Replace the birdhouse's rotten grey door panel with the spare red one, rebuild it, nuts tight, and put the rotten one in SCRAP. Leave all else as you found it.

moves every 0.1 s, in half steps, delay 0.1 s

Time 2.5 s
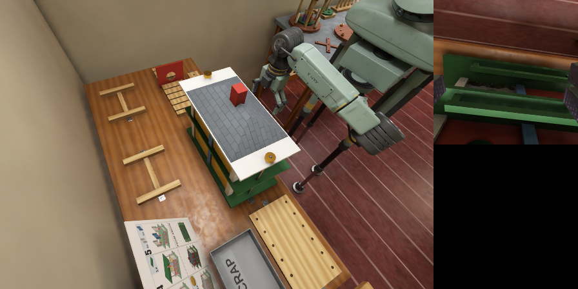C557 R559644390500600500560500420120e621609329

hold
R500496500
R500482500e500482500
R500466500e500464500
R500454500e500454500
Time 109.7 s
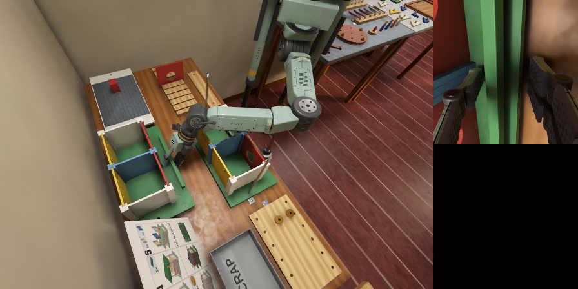C557 R469688343459588477577547542051e585630363

hold
R500504500
hold
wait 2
R505490502
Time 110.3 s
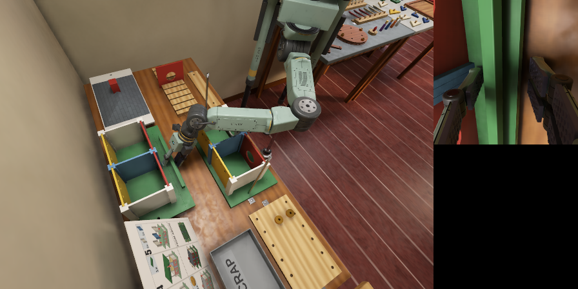C557 R469689343459588477577547542051e585630363

R511480506499500503500
R518466510497500503500
R524454513497502503500
R527446516497502503500
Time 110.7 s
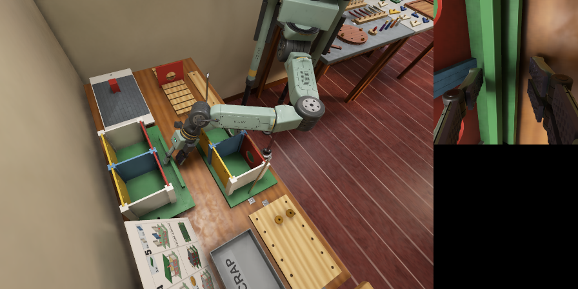C557 R471684344457587476577549542051e588628363

R527444516
R524444515502500499500
R520438515503500497480
R517428514505500491500e499462503
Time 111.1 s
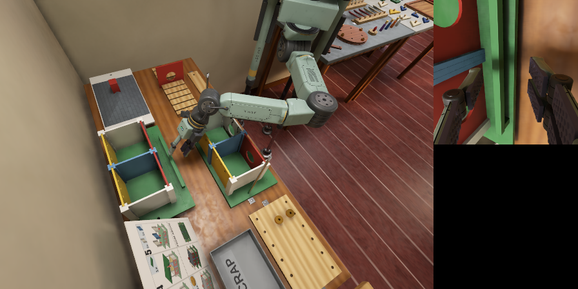C557 R478671348456587476576550541051e595620363

R516416517507500486500
R521408521510500482500
R529408524511500482500
R542426534511500482500
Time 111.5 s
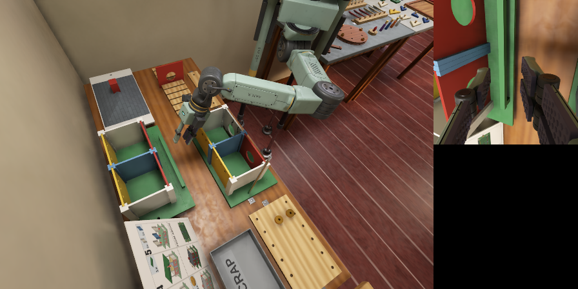C557 R482654352464591480580541543030e593611364

R556442545511500482500
R569466556511500480500
R581486562511500480500
R584500563511500482500
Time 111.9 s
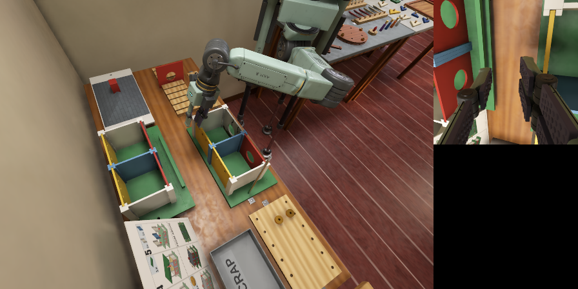C557 R493641361476596487585527545031e596602366

R586502564511500482500
R587504566511500482500
R583504561510500482500
R573506555510500482500
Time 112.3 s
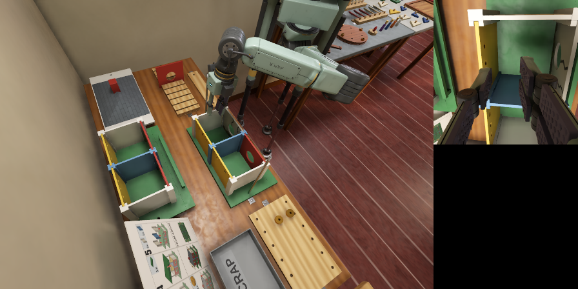C557 R512641375489599494588513547031e606599368

R561508547509500485500
R544522535507500490500
R526534519505500496500
R512536508503500497500
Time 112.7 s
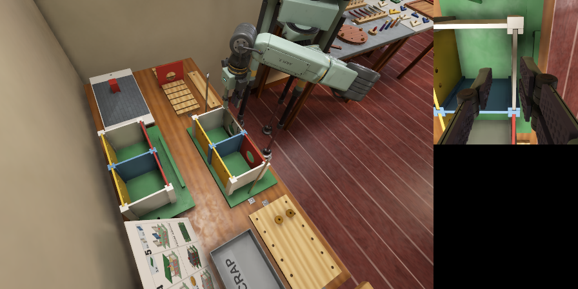C557 R526645386499600499588502547031e615600369

R503526503
R498514501
hold
hold
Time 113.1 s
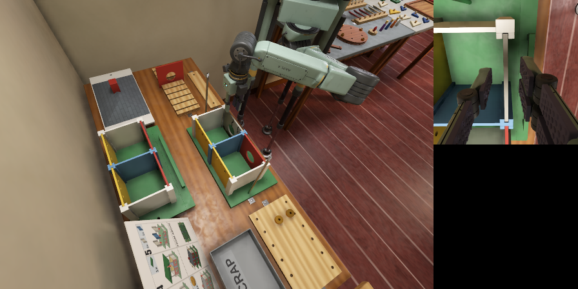C557 R527649386500600500588500547031e615601369

R500500500
R500502500500500500488
R500506500
R500514500
R501528502
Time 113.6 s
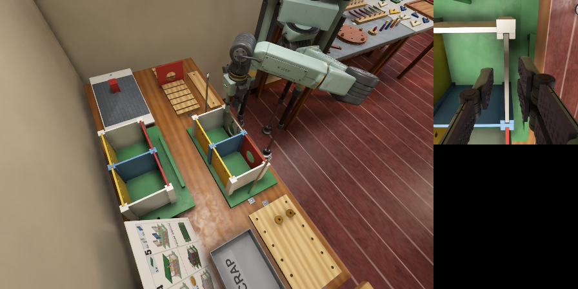C557 R527650386500600500588500547024e615601369

R503540501
R503544501
R501542502
R500532500
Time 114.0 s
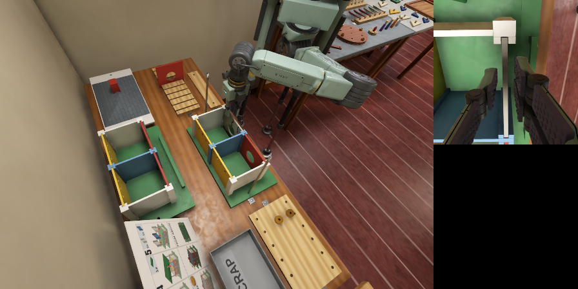C557 R527658386500600500588500547019e615605368

R502520499
R502508499
R501502502
hold
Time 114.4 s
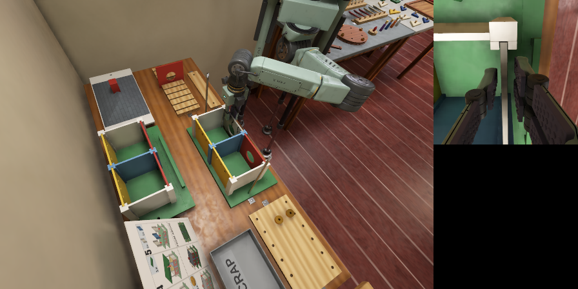C557 R527663386500600500588500547019e615607368

R500500500502500499482
hold
hold
hold
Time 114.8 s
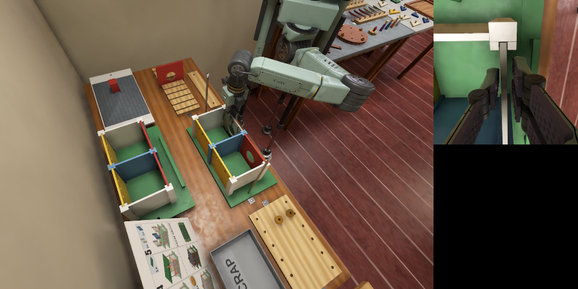C557 R527663386500600501588499547011e615607368

hold
R501500502500500500500
hold
hold
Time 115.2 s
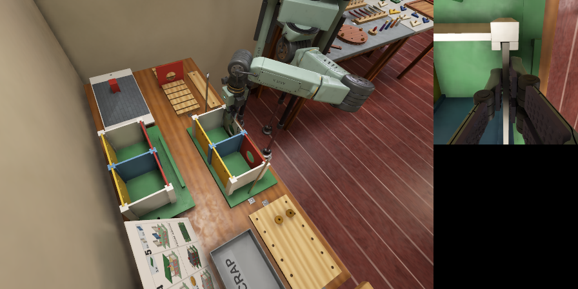C557 R527663386500600500588500547006e615607368

hold
hold
R503488501
R503474501
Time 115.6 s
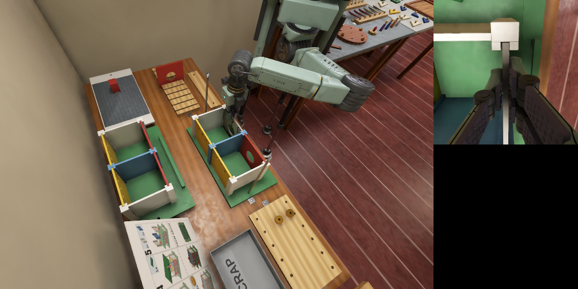C557 R527663386500600500588500547005e615607368

R501454502e499484503
R501438502e497478503
R502432499
R502432499
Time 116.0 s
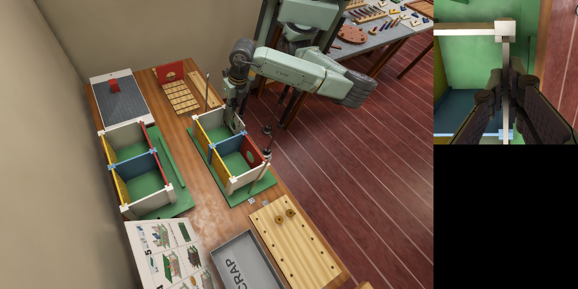C557 R527650386500600500588500547005e615602369

R500432500
R501432502
R500432500
R500432500
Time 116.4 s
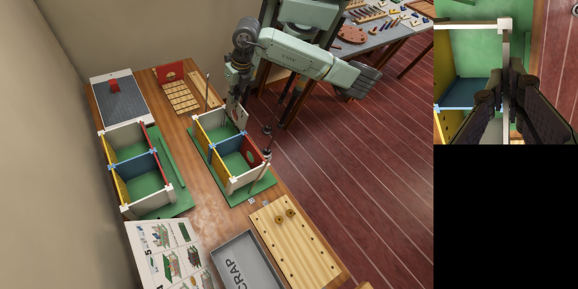C557 R527635386500600501588500547005e614595371

R502432499
R504436494
R511450480498500501500
R520466462499500503500
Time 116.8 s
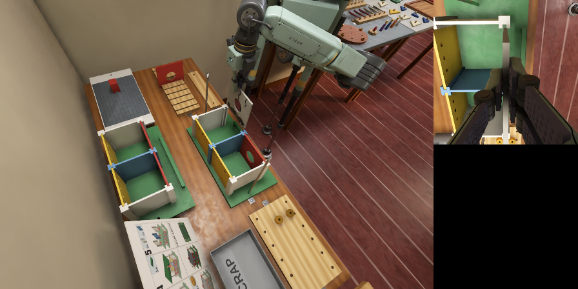C557 R528622385500600500588500547005e613590372

R534484439499500503500
R545498420497500503500e550508513
R553504408e558498522
R555504407497500503500e549508517
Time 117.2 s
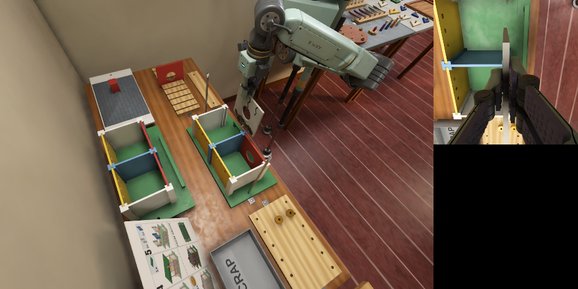C557 R536620371498600500588502547005e620591374

R555504403495500504500e543516511
R555504403495500504500e542498520
R555504403495500504500e532494518
R556502405e524508509
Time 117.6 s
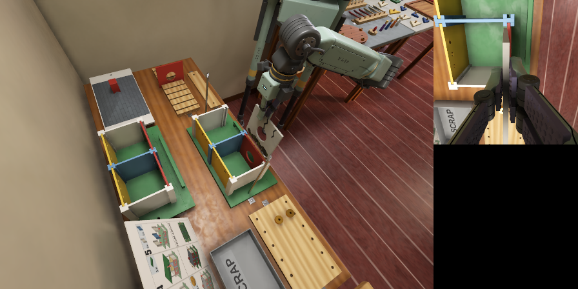C557 R549620347494600497588507547005e632592379

R555504403497500503500
R553504404495498504500
R555506403495498504500
R550508403495500504500
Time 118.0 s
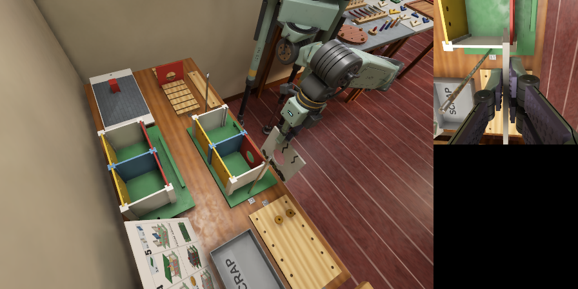C557 R561621326491599496588510547005e634596378

R543514397493500508500
R533524397489500514500
R513540402486500522500
R493552407482500528500
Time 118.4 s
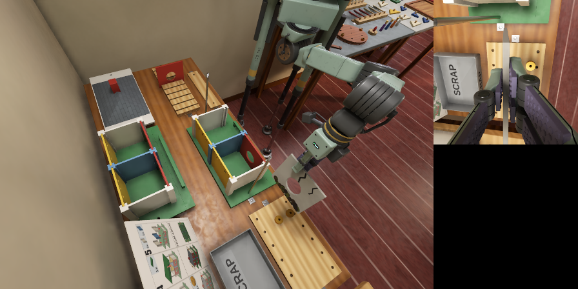C557 R569627304480598490586522546005e632602375

R475562417480500533500
R463564429478500534500
R458562436478500534500
R455564439479500536500
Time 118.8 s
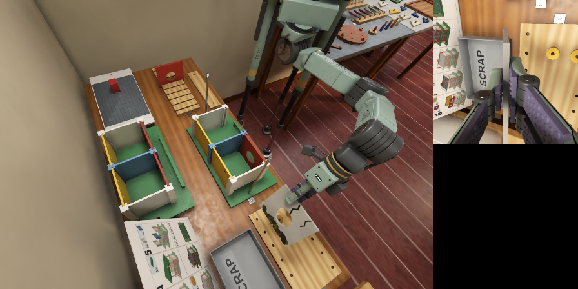C557 R562640288457588477578548540005e634618373

R456562441481500535500
R456564441481500535500
R454562442479500536500
R455562444479500536500
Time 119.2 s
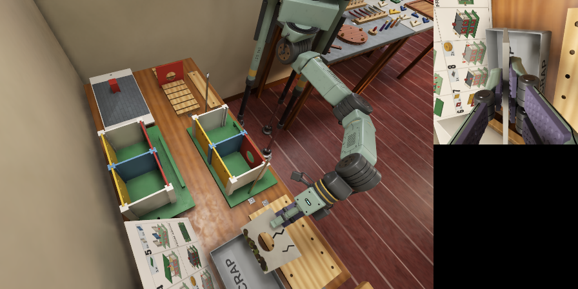C557 R554654275437570467562571532005e633636373

R461556447482498532500
R467544456486498526500
R475530470489500518500
R481518482492500512500
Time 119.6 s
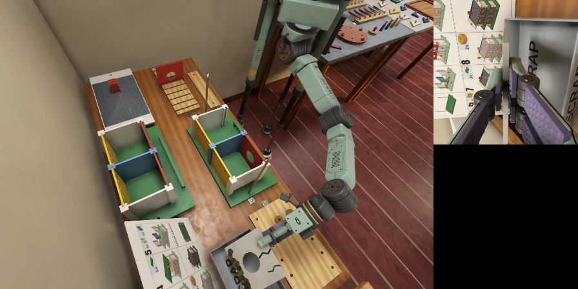C557 R547664265425553460547585523005e626649372

R490508492
hold
hold
hold
hold
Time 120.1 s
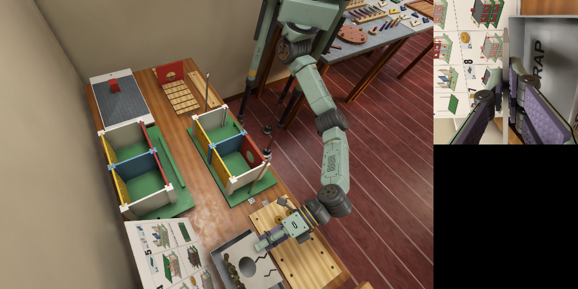C557 R546665264424551459545586522005e625650372

R495508498499500503500
R491520495498500505500
R485536491497500508500
R484548490496500511500
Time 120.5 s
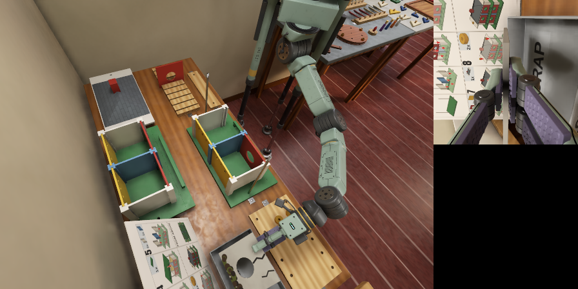C557 R545668263423548458543588522005e624652372

R486556493497500508500
R491552495
R497540497
R500526500498498501500
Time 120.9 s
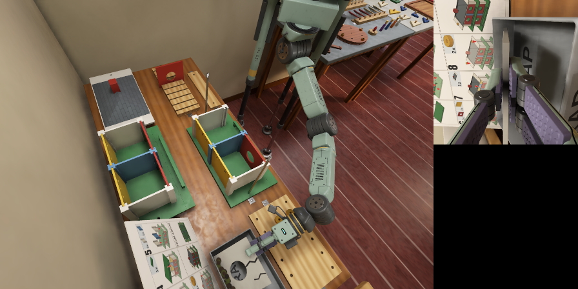C557 R542680262421544458539590520005e620659373

R500518500
R500514500500500500510
R500508500
hold
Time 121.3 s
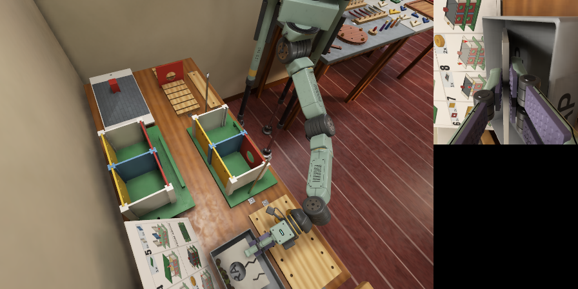C557 R542683262421544457539590520009e619661374

hold
R500498500500500500504
R500496500503500497500
R501496502503500492500
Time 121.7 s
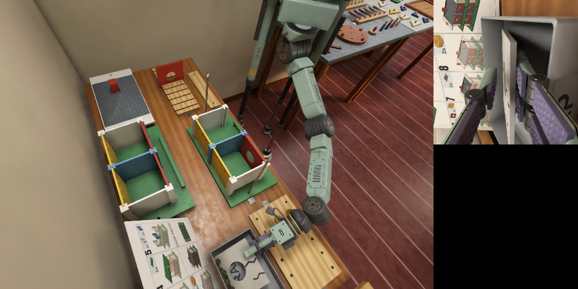C557 R542683262421545458540589521021e619660374

R499496503506500484500
R499498503509500476514
R500500500511498471500
R500506500514496467500
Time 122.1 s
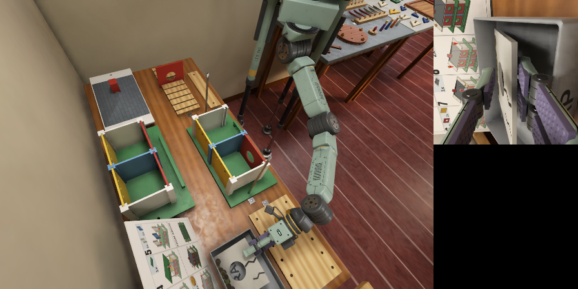C557 R542683262428557460551582525027e619655372

R500508500513496466500
R500508500512496464510
R499508498509496463500
R499508498509496463500
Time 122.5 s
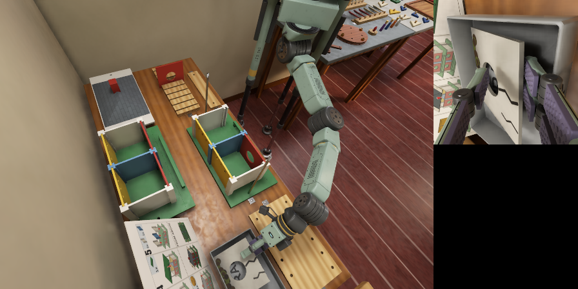C557 R542685262449579464571561534043e611641366

R499512498507494462500
R498512496506494464500
R498508496506496469500
R497502499505496472500
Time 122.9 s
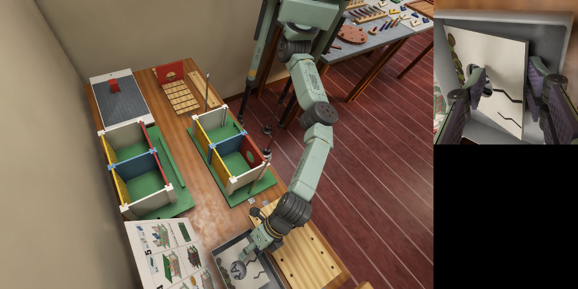C557 R542687262474591468583538540044e597633363

R500494500502496479500
R503484501500498489500
R509470505498500496503
R511456506497500499500
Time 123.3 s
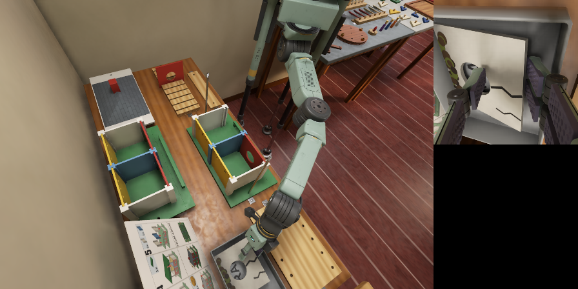C557 R542685262483593468586530541044e592630363

R511456504
R506470504
R503488503500500500500
hold
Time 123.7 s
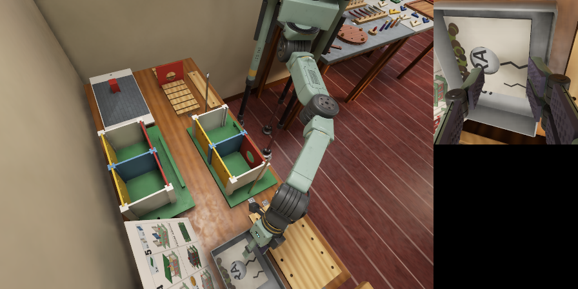C557 R544677263484593467586530541047e597626363

hold
R498500501
R498498501500500500483
R506492504
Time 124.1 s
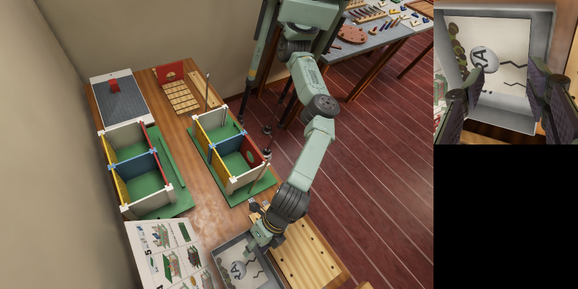C557 R544677263484593466586530541047e597626363

R514484511503500501500
R528468523505500502500
R539452533508502503500
R552438542511502504500
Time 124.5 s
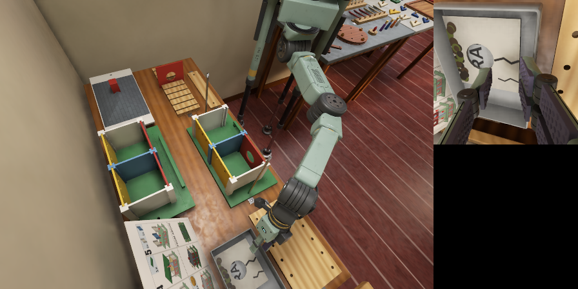C557 R550670268483594469586530542031e606623364

R559430548512502503500
R563426553512502503500
R562426553515502504500
R558428555515500504500
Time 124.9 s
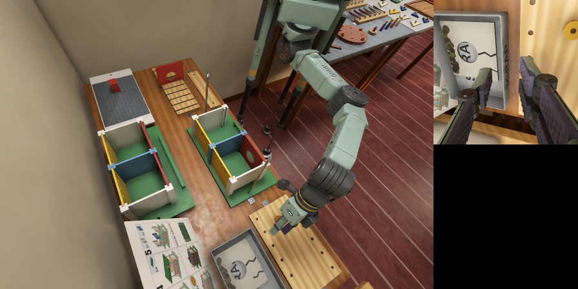C557 R563654278480595478586528543030e621616368

R553428559514498502500e547474521
R542430569515494500500
R528432577515490500500
R510436585516484497500
